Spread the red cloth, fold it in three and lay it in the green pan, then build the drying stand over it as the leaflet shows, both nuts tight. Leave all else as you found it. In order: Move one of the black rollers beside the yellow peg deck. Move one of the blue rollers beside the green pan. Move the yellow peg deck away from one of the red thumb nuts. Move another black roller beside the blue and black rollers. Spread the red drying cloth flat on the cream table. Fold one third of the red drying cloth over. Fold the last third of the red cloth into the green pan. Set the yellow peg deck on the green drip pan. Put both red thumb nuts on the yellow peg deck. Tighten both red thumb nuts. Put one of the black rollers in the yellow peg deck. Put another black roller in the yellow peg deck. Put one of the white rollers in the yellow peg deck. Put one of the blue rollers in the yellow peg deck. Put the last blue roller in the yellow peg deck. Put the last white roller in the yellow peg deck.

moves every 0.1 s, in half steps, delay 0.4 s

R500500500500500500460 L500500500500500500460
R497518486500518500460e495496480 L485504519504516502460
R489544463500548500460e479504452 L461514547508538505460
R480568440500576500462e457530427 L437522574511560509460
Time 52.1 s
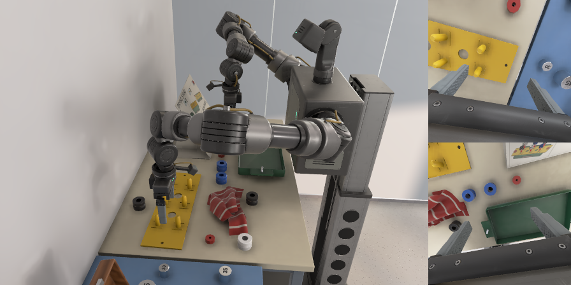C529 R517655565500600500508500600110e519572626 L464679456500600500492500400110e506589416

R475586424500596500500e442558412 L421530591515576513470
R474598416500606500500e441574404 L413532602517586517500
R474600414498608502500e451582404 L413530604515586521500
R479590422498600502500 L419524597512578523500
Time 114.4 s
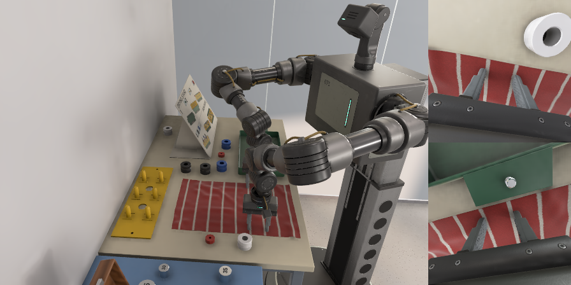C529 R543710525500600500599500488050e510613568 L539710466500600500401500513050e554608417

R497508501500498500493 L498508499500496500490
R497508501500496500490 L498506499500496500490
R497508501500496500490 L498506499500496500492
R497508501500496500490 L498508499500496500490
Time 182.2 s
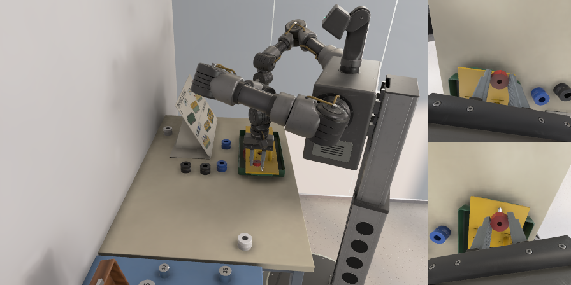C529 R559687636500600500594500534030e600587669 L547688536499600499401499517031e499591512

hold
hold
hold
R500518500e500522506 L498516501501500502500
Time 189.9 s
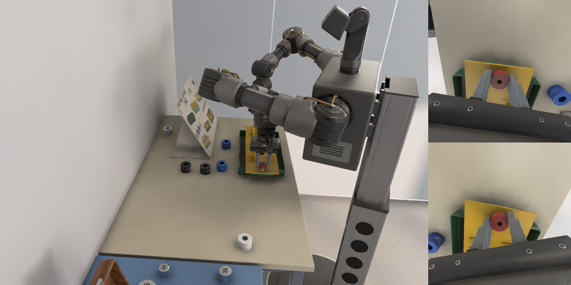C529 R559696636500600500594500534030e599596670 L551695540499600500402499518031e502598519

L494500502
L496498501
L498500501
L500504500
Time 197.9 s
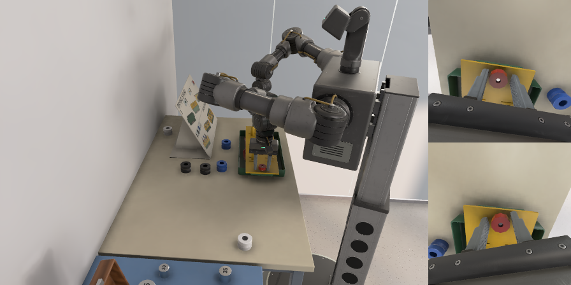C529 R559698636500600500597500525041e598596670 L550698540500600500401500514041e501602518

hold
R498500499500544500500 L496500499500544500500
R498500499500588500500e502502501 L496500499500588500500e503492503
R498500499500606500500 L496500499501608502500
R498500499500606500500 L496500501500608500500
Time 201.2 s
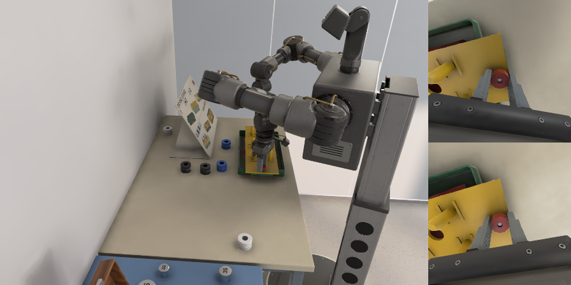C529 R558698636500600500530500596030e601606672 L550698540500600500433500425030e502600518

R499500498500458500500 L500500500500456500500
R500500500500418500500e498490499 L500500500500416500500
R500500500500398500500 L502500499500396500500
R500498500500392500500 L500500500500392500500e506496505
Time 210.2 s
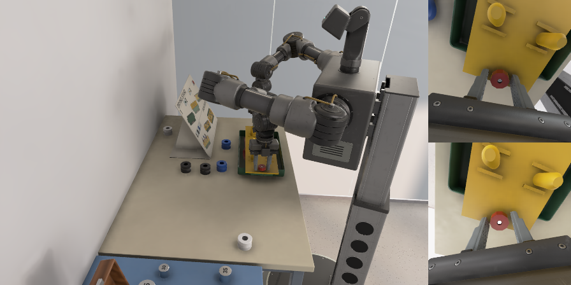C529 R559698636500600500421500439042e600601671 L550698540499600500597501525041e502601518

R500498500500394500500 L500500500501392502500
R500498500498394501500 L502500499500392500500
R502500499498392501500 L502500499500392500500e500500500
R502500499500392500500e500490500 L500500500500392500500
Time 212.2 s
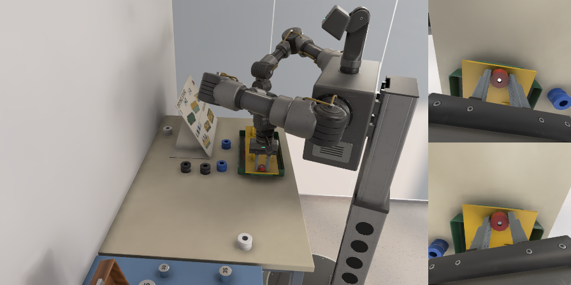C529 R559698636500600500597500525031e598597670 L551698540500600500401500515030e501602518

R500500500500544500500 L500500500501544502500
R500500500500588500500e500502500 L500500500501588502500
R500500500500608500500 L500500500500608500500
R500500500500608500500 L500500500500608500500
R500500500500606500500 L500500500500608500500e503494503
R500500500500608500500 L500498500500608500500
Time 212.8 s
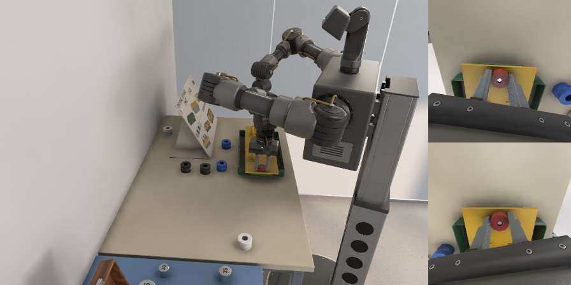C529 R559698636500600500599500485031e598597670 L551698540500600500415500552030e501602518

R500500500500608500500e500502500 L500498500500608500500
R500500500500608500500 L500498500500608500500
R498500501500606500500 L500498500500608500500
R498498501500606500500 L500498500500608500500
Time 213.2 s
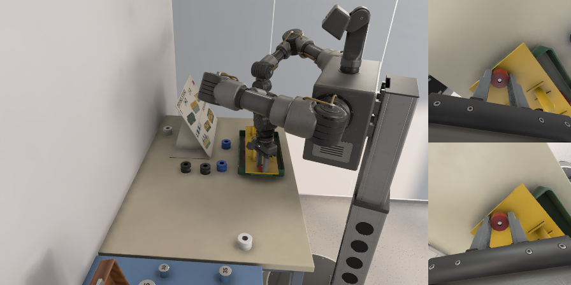C529 R559698636500600500567500426031e599599671 L551698540500600500467500594030e502601518

R498498501500608500500 L500498500500608500500e500492500
R498498501500610500500 L500498500500608500500
R498498501500608500500e500502500 L500498500500608500500
R498498501500608500500 L500498500500608500500
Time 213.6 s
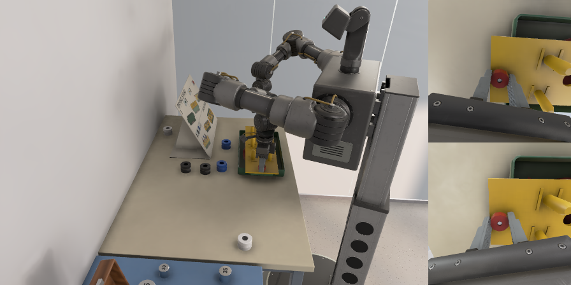C529 R559698636500600500497500400031e600600671 L551698540500600500543500590030e501602518

R498498501500608500500 L500498500498608501500
R499498502500608500500e500502500 L500498500498608501500
R499498502500606500500 L500498500498608501500
R499498502500606500500 L500498500500608500500e502492501
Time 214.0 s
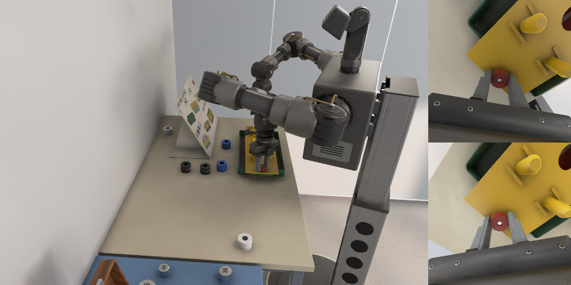C529 R559698636500600500427500432031e600601671 L551698540500600500594500533030e502601518

R501498502500608500500 L500498500500608500500
R501498502500608500500e502504501 L500498500500608500500
R501498502500608500500 L500498500500608500500
R501498502500608500500 L500498500501608502500
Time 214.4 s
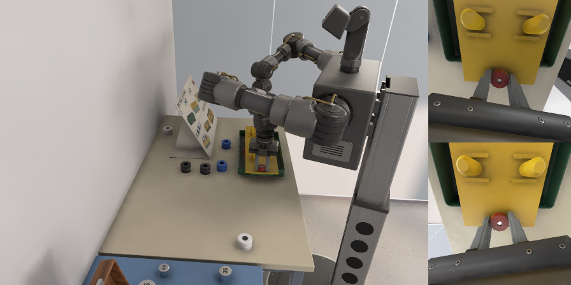C529 R559698636500600500400500502031e600603671 L550698540500600500590500457030e502601518

R501498502500608500500e502502501 L500498500501608502500e503492503
R501498502500608500500 L500498500500608500500
R501498502500606500500 L500498500500608500500
R501498502500606500500 L500498500501608502500
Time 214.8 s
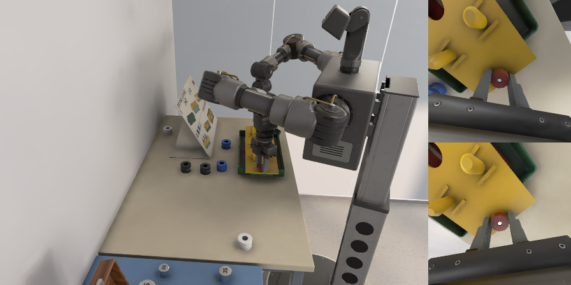C529 R559698636500600500431500572031e601604672 L550698540500600500534500406030e502601518

R500498500500606500500e503500503 L500498500501606502500
R500498500500602500510 L500498500500602500511
R500498500500566500500 L500498500500566500500
hold
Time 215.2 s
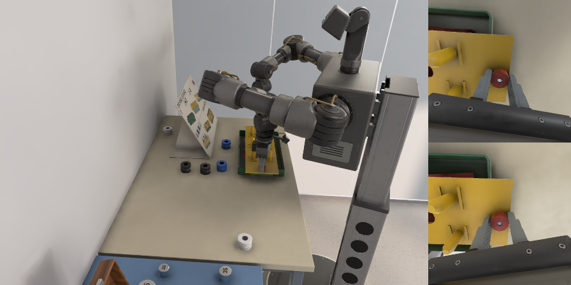C529 R559698636500600500501500600031e601606672 L550698540500600500458500409030e502600518

R500498500500504500500
R502498499500492500500 L499498498500492500500
R500498500500454500500 L499500498500454500500e502496501
R500500500498412501500 L500500500500414500500
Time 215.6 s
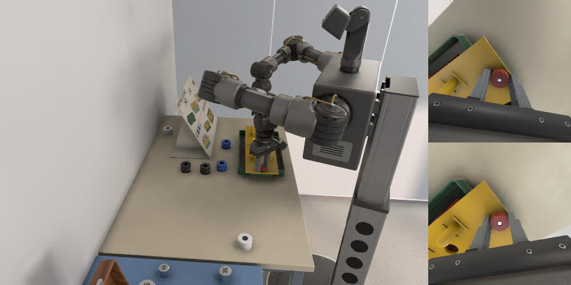C529 R559698636500600500548500588041e601606672 L550698541500600500420500440041e502600518

R500500500498392501500e502492501 L502500499500394500500
R500500500500388500500 L500500500500386500500
R499500498501388502500 L500500500500386500500
R499500498500388500500e498492499 L500500500500388500500e503498503
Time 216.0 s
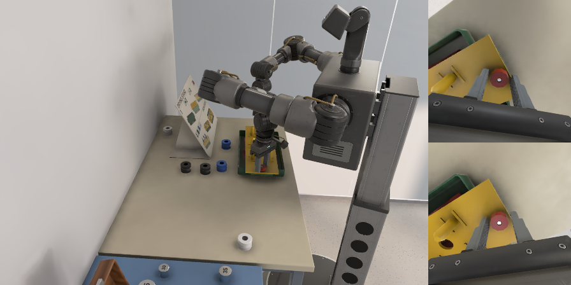C529 R559697636500600500519500598041e601606672 L550698540500600500442500418041e502600518

R500500500500388500500 L502498499500388500500
R500498500500388500500 L500498500501388502500
R502500499501388502500e497492497 L499500498501388502500
R500500500501386502500 L500500500502386499500
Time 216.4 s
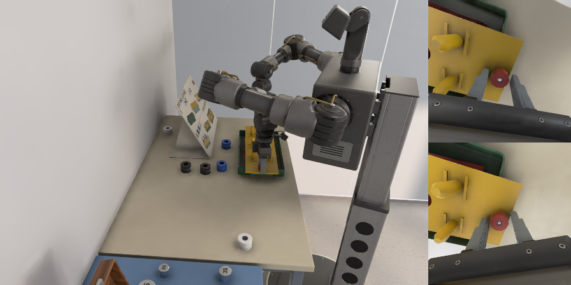C529 R559698636500600499441501581041e601604672 L550698540500600500521500402041e502600518

R500500500500386500500 L500500500502388499500
R500498500500388500500 L500500500500388500500e500500500
R500498500500388500500 L500500500500388500500
R500498500501388502500e494488495 L500500500500388500500
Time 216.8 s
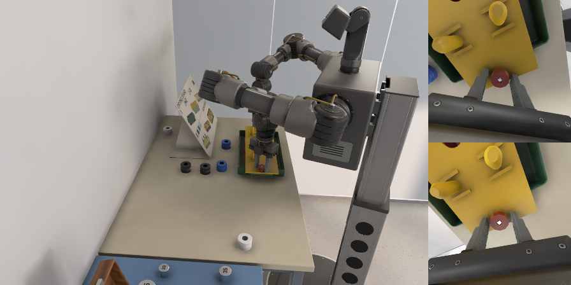C529 R559698636500600499401500512041e601603671 L550698540499600500586500448041e502600518

R500500500501388502500 L502500499500388500500
R501500498500388500500 L499500498501388502500e504494505
R502500499500388500500 L499500498501388502500
R500500500500388500500 L500498500500388500500
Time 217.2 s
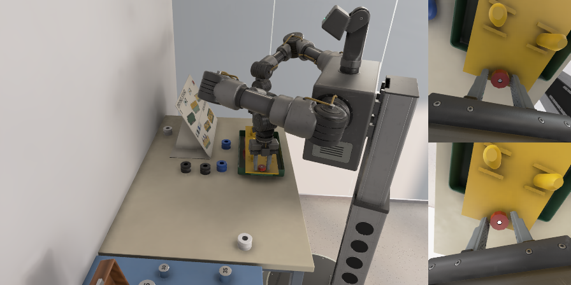C529 R559697636500600500424500436041e600601671 L550698541500600500596500527041e501601518

R500500500500388500500e498490499 L502500501502388499500
R500498500500388500500 L500500500500388500500
R499498498500388500500 L499500498500388500500
R500500500500386500500 L500498500500386500500
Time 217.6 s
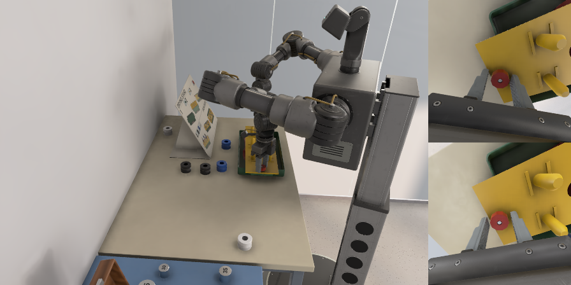C529 R559698636500600500494500400041e599600671 L550698540500600500546500589041e502601518

R500500500498386501500e498490499 L500500500500386500500e502498499
R500500500498388501500 L500500500500388500500
R500500500500388500500 L500500500501388502500
R500500500501390502500 L499500498500390500500
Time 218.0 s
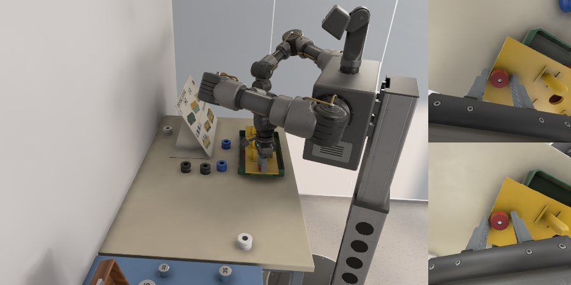C529 R559698636500600500576500435041e599599670 L550697540500600500457500590041e501602518

R500498500500388500500e497488497 L499500498500388500500e501498502
R502500499500396500500 L500500500500396500500
R499500498500432500500 L502500499500432500500
hold
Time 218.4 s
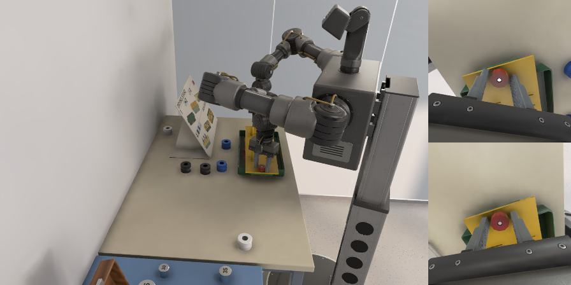C529 R559698636500600500600500501041e599597670 L550698540499600500408500540041e501602518

R500498500500496500500 L500500500500496500500
R500498500500500500460 L500500500500500500460
hold
R500500500
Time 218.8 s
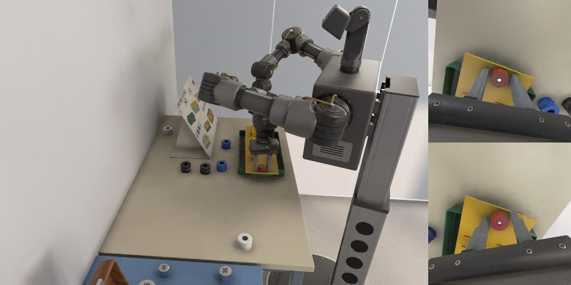C529 R559698636500600500587500549041e598596670 L550698540500600500400500491041e501602518

hold
hold
hold
hold
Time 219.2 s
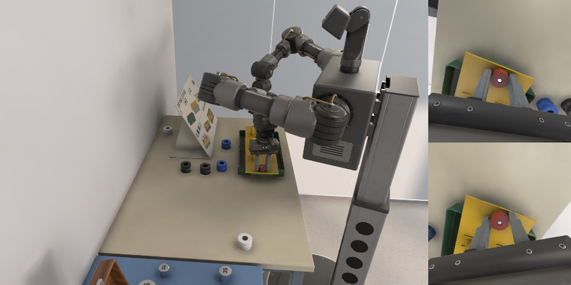C529 R559697636500600500587500549031e598596670 L550698540500600500400500491031e501602518

hold
R500500500500544500500 L500500500500544500500
R500500500500588500500 L500500500500588500500
R500500500500606500500e502504501 L500498500500606500500
R500500500500606500500 L500498500500606500500
R500500500500608500500 L500498500500608500500e500492500
R500500500500606500500 L500498500500608500500
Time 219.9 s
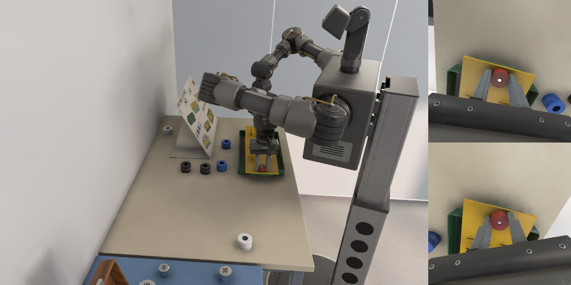C529 R559697636500600500599500511030e598597670 L550698540500600500405500530031e501602518

R500500500500606500500 L500498500500608500500
R500500500500608500500e498502499 L500498500500610500500
R500500500499608498500 L500498500498608501500
R500500500499608498500 L500498500498608501500e501492502
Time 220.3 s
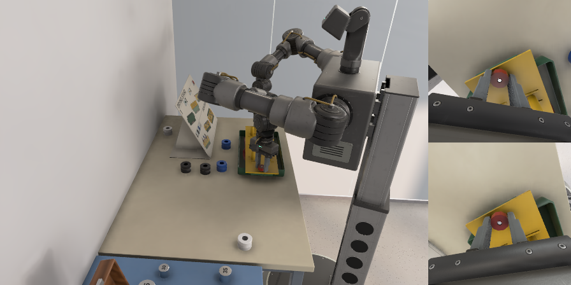C529 R559697636500600500585500447030e599598670 L550698540499600500445500584031e502601518

R500500500500608500500 L500498500498608501500
R500500500500608500500 L500498500498608501500
R500500500500608500500e503504503 L500498500498608501500
R498500501500608500500 L500498500498608501500
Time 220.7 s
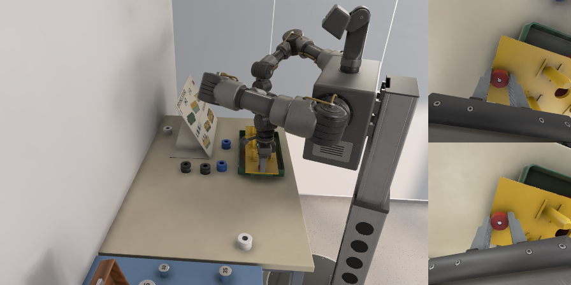C529 R559698636500600500523500403030e599599671 L550698540500600500520500598031e501601518

R498500501500608500500 L500498500498610501500e506490507
R498500501500608500500 L500498500499608502500
R500500500500608500500e500502500 L500498500499608502500
R500500500500608500500 L500498500499608502500
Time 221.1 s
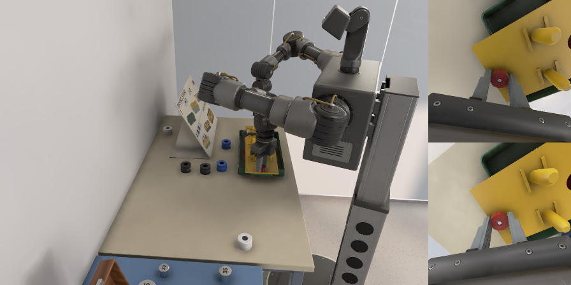C529 R559698636500600500439500421030e600601671 L550698540500600501589500546031e501601518

R501500502500606500500 L500498500499608502500
R501500502500606500500 L500498500499608502500
R501498502500610500500e502502501 L500498500501610502500
R501498502500610500500 L500498500501610502500
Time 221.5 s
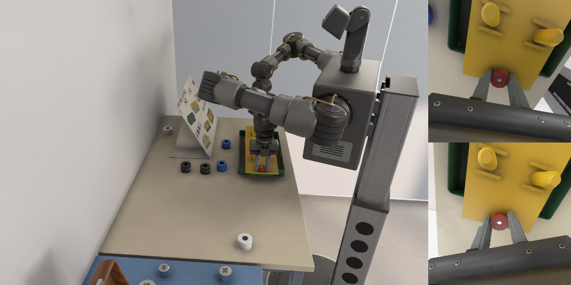C529 R559698636500600500401500486030e600602671 L551698540500600500596500471031e501601518

R500498500500610500500 L500498500500610500500e502492501
R498500499500612500500 L500498500500610500500
R498500499500612500500 L499498498500610500500
R498500501500612500500e500502500 L499498498500614500500
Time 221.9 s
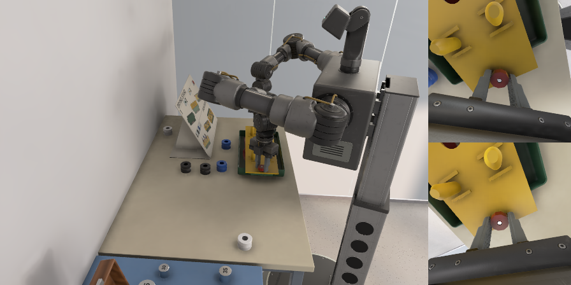C529 R559698636500600500413500550032e601603672 L550698540500600500556500417030e502601518

R498500501498610501500 L500498500500612500500
R498500501500604500500 L502498499500604500500
R498500501500570500500 L500498500500568500500e502494501
L500498500500528500500
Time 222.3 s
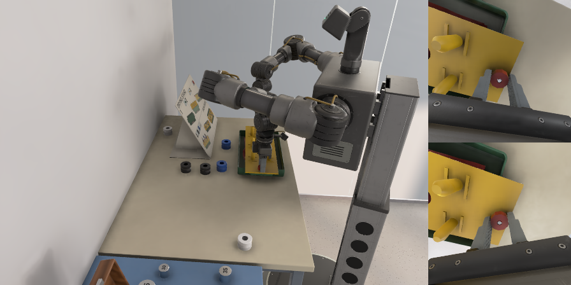C529 R559698636500600500483500599032e601605672 L550698540500600500472500404032e502600518

R500500500498508501500
hold
R500500500498506501500
R500500500500524500500
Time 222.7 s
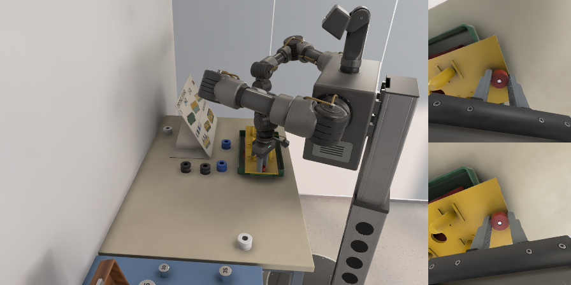C529 R559698636500600500522500597031e601606672 L550698540500600500438500421030e502600518

R500500500500542500500
R500500500500534500500
hold
hold
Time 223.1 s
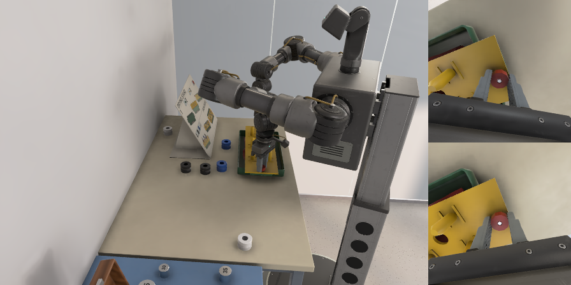C529 R559698636500600500529500596030e601606672 L550698540500600500438500422029e502600518

hold
R500500500500504500517 L500500500500502500517
hold
hold
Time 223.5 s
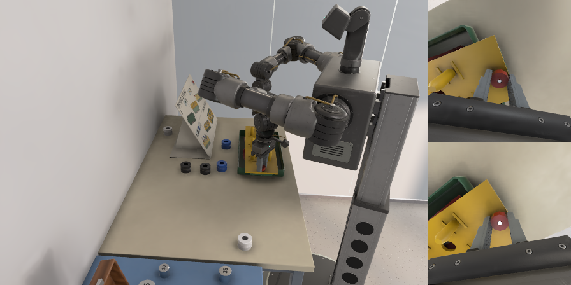C529 R559698636500600500541500591029e601606672 L550698540500600500438500422029e502600519

hold
R500482500e499474498 L500482500
R500452500e504444499 L500450500
R510432497500482500516e512432499 L482436501504488499516
R527434492500448500500e520430498 L447448503509464495500
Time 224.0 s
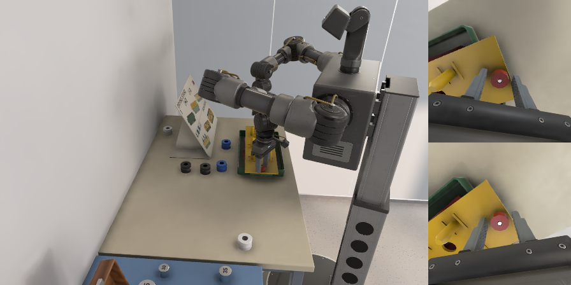C529 R559698636500600500542500591046e601606672 L550698540500600500437500422046e502600519

R541452490500420500500e530450502 L412474507514442492500
R545468489500404500500e535472506 L386492511517428487500
R549482488499398498500e534488509 L376506512518420482500
R549486490499400498500e531492507 L375510514517418480500
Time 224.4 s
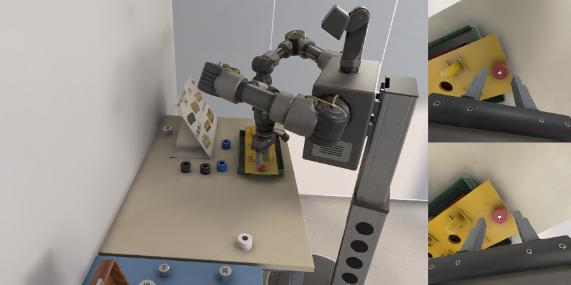C529 R561686636500600500528500596062e604594672 L546687541500600503446503416049e499590511

R539488492500424500500 L377508514517418478500
R520494496500462500500 L378506511516420476500
L376508512513422473500
L370510513512422469500
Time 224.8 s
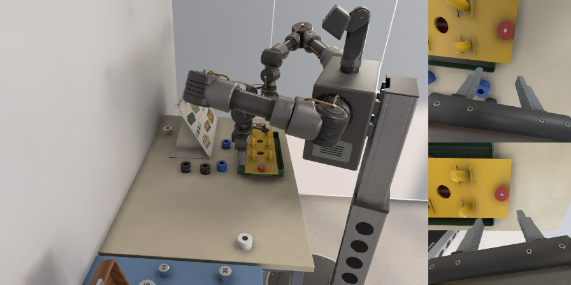C529 R571681633500600500458500591062e611590673 L521687543507598517500517401062e488595483

L373508515513422465500
L375506514512424463500
L389506512509432466500
L407504511507444469500
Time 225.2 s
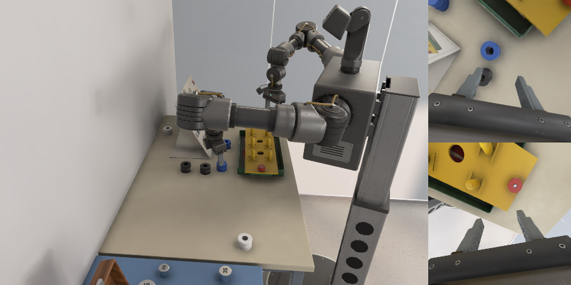C529 R574680633500600500443500582062e613590674 L498689545511595530550520416062e486604466

L438502510506462477500
L470502505
L494500502500496500500
hold
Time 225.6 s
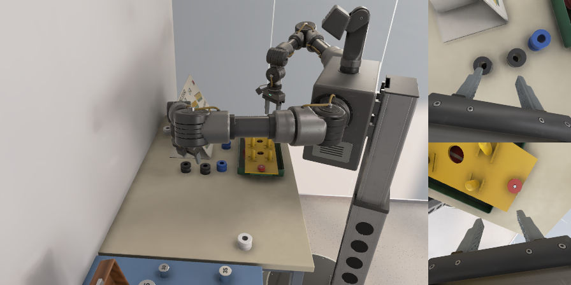C529 R574680633500600500443500582062e613590674 L473690548516589543589506455062e486611463

hold
L505528517
L511554530502498499500
R500500500 L515564535
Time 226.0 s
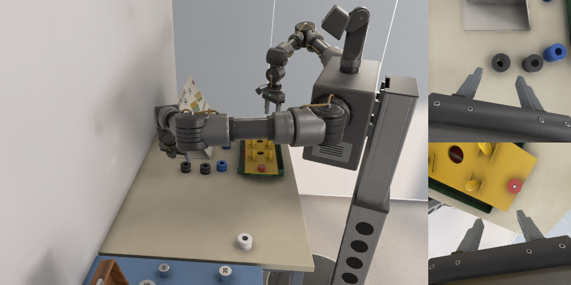C529 R573681633500600500443500582062e613590674 L467691548517587547594500466062e486613463

L512554532
L512550528
L511546522
L506528515
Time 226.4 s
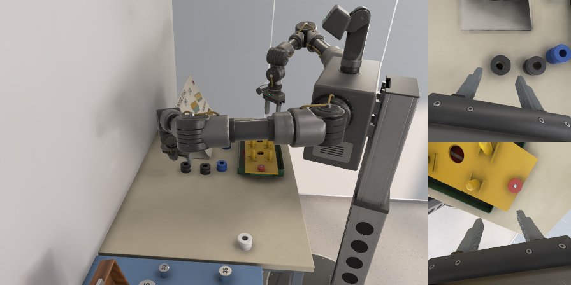C529 R574681633500600500443500582062e613590674 L469698552517586547594500467062e486618468

hold
hold
L499498498500500500460
L500500500500500500460
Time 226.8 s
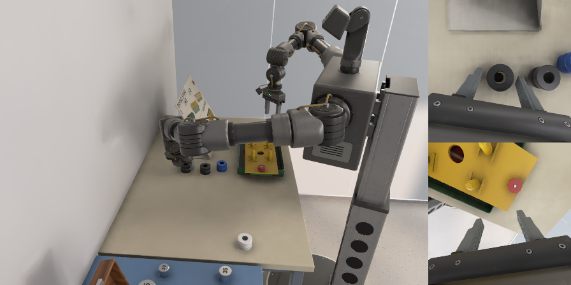C529 R574680633500600500443500582062e613590674 L471708558516586548594500467062e487624473

L500500500500500500460
L500500500500500500460
L499496498500500500490
L497480488500500500490
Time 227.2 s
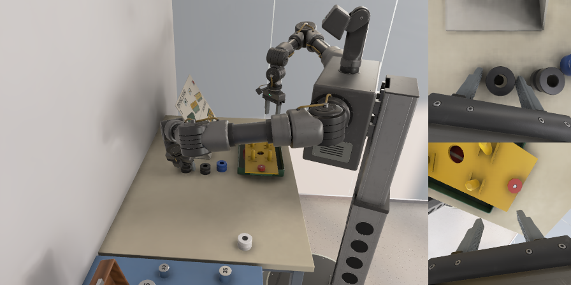C529 R574680633500600500443500582062e613590674 L471708558516586548594501467054e487624474

L493460477500500500490
L491444469
L488436466
L488440468
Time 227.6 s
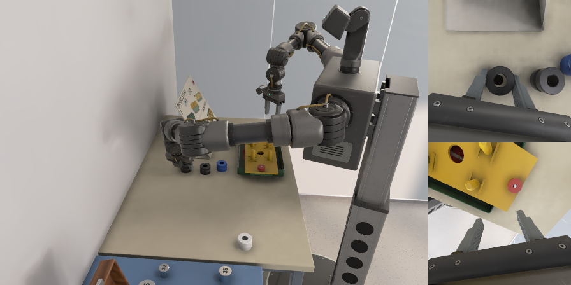C529 R574681633500600500443501582062e613590674 L471708558516586548594500467044e487623472

L490448474
L495468483
hold
hold
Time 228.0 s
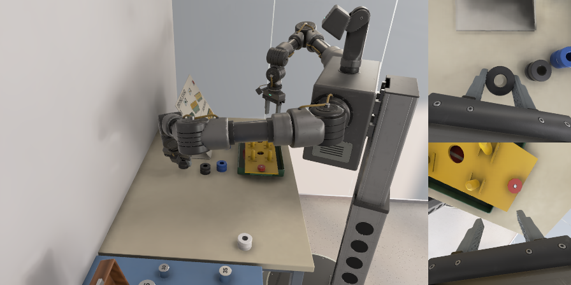C529 R574680633500600500443500582062e613590674 L469696551516586548594501467044e486616465

hold
hold
L529490514e500490500
L559480530
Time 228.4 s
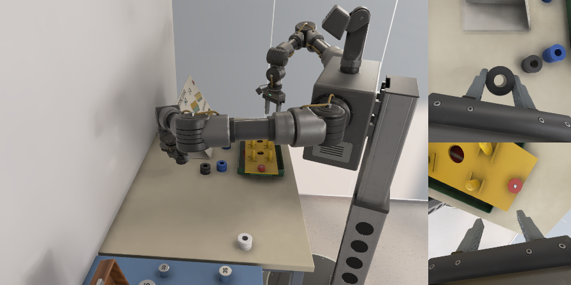C529 R574680633500600500443500582062e613590674 L468691549516586548594500467044e486613463

L586470543
L598464550
L606464556
L607466560499502498500
L605474565
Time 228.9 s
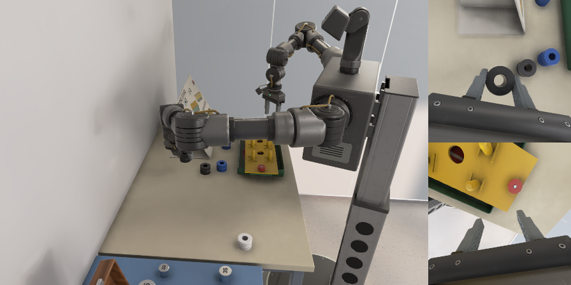C529 R573680633500600500443500582062e613590674 L476688553516587547594501467044e486611463

L603478572500502500500
L599484579500504500500
L592488583500504500500
L589496590500504500500
